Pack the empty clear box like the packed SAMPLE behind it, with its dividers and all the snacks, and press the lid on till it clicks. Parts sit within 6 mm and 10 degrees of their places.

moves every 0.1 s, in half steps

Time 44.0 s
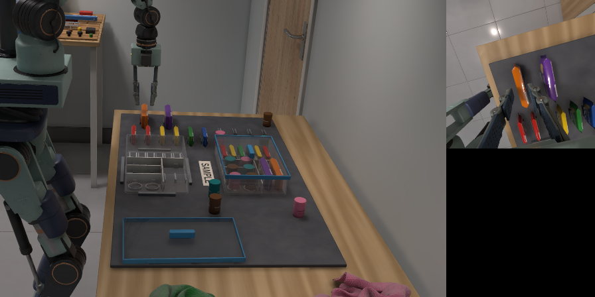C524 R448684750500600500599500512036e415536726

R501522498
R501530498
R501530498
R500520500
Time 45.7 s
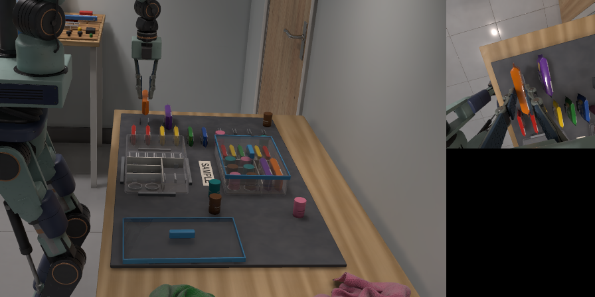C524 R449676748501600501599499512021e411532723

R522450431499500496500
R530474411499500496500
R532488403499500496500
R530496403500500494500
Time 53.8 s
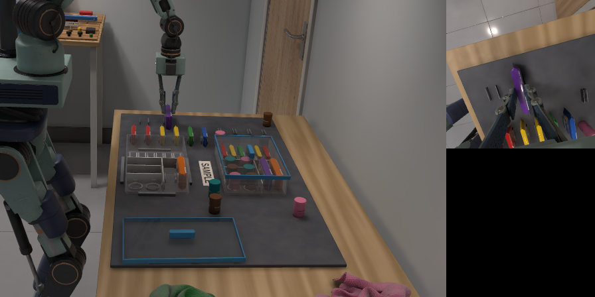C524 R468691752500600500599500512020e424546734

hold
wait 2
R500486500
R500468500
R500436500e473462471
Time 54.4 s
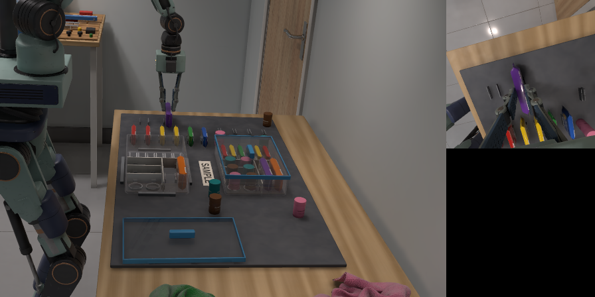C524 R468689752500600500599500512020e423544733

R500414494e462450460
R502424463501502498500
R505448433
R509472411501500498500
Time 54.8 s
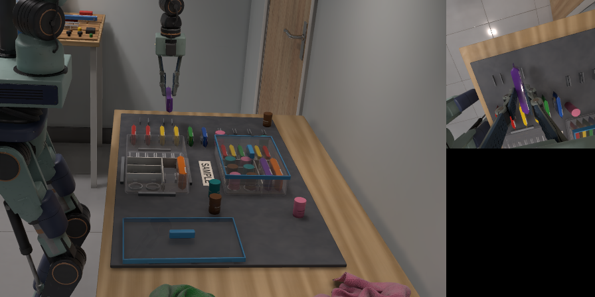C524 R468672744501600500599499512020e416534722

R510486399
R507496398499500498500
R508498400499500496500
R507500398499500496500
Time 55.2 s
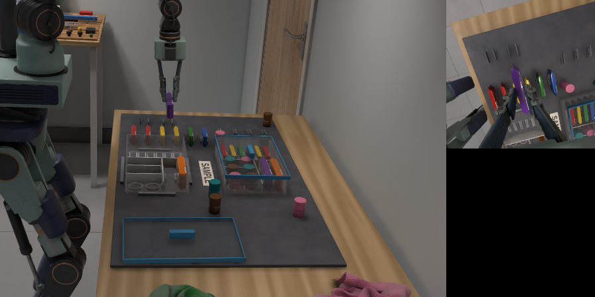C524 R470670725503600501599497512020e416529711

R507500398
R508500398499500498500
R508500398499500496500
R507500398499500496500
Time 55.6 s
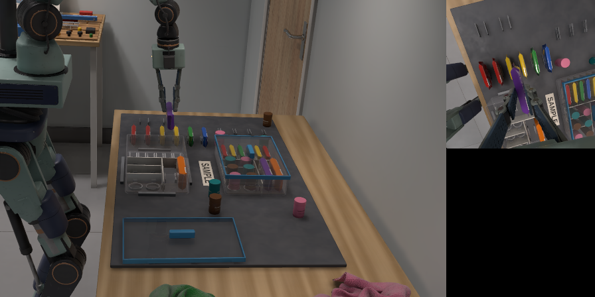C524 R472670702506600501599494512020e418527700

R508498400499500496500
R509500396
R508500400499500498500
R508500398499500496500
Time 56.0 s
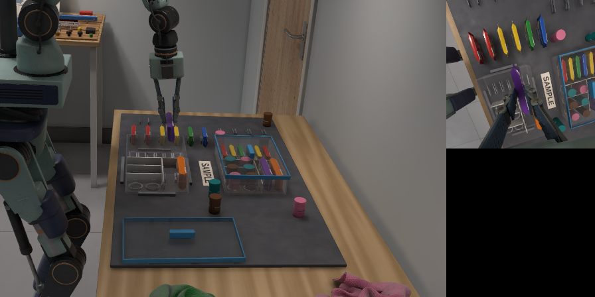C524 R474670677510600502599490512020e420527689

R508500400
R507502398499500498500
R508506400499500496500
R507510410
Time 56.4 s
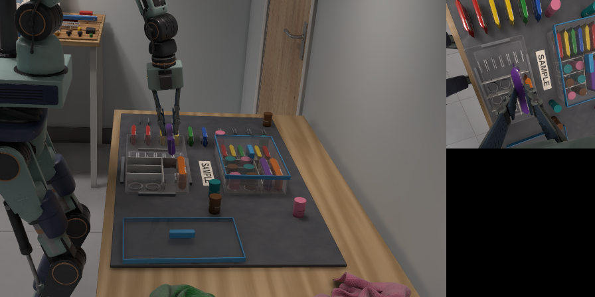C524 R476670655513599502598487512020e423529677

R505514424499502498500
R501510459
hold
hold
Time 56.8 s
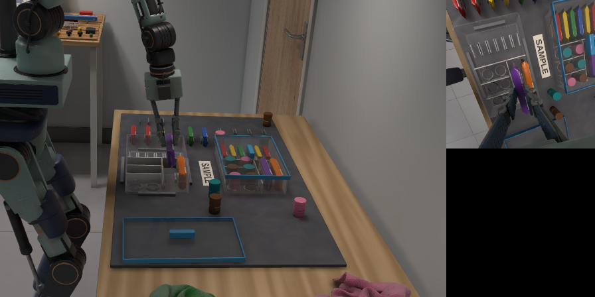C524 R476672644514599502598486511020e425531671

hold
R502524501
R501550502
R501560502502498501500
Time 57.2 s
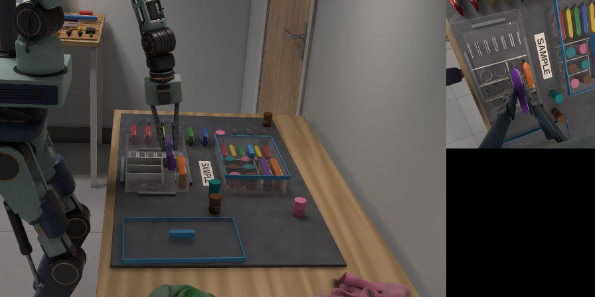C524 R477678645514599501598486511020e429534669

R500556500
R500544500
R500530500
R500518500
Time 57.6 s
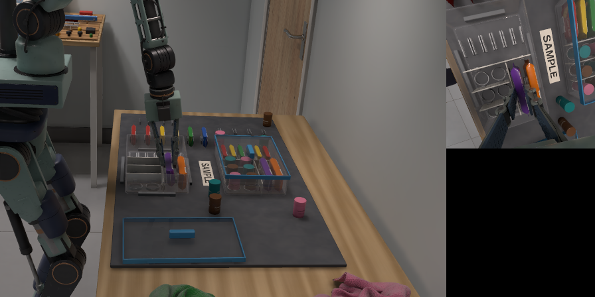C524 R477688645513599502598486512020e435539663

R500514500
hold
R500502500
hold
hold
